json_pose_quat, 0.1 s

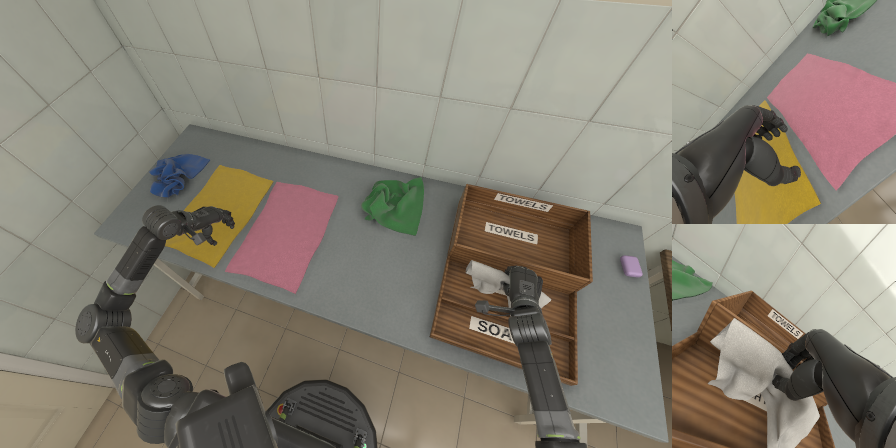R 624 -446 115, 45 0 -90, 90 0 45, 8, tips 16 32 124, 21 57 126, 4 54 127, -13 52 121, -28 50 109. L 485 416 153, 0 0 -100, -98 21 0, 59, tips 15 -10 125, 21 -84 125, 4 -84 125, -13 -85 122, -28 -87 109. Base. Camera 140 -170 1010, 48 24 -84, 35 -94 -7
{"right": {"position": [0.624, -0.446, 0.115], "rotation": [0.162, 0.690, 0.687, 0.161], "gripper": 0.008, "thumb": [0.016, 0.032, 0.124], "index": [0.021, 0.057, 0.126], "middle": [0.004, 0.054, 0.127], "ring": [-0.013, 0.052, 0.121], "little": [-0.028, 0.050, 0.109]}, "left": {"position": [0.485, 0.416, 0.153], "rotation": [0.000, 0.628, -0.778, 0.000], "gripper": 0.059, "thumb": [0.015, -0.010, 0.125], "index": [0.021, -0.084, 0.125], "middle": [0.004, -0.084, 0.125], "ring": [-0.013, -0.085, 0.122], "little": [-0.028, -0.087, 0.109]}, "base": [0.000, 0.000, 0.000]}

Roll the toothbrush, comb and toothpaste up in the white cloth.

{"right": {"position": [0.628, -0.467, 0.113], "rotation": [0.173, 0.687, 0.685, 0.168], "gripper": 0.000, "thumb": [0.016, 0.048, 0.119], "index": [0.020, 0.050, 0.123], "middle": [0.005, 0.047, 0.124], "ring": [-0.012, 0.053, 0.121]}, "left": {"gripper": 0.060, "ring": [-0.013, -0.084, 0.122]}}
